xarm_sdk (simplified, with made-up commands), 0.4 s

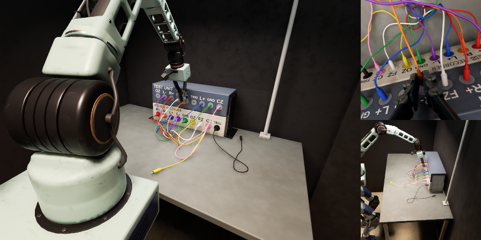R 702 37 177, 32 -7 -94, 19 98 -1, 10. Base. Camera -157 -224 444, 88 28 -39, 31 -95 3
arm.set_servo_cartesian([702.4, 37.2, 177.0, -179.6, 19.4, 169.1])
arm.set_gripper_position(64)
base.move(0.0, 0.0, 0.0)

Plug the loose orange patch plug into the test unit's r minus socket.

arm.set_servo_cartesian([720.6, 34.5, 179.3, -179.4, 20.7, 169.5])
arm.set_gripper_position(2)
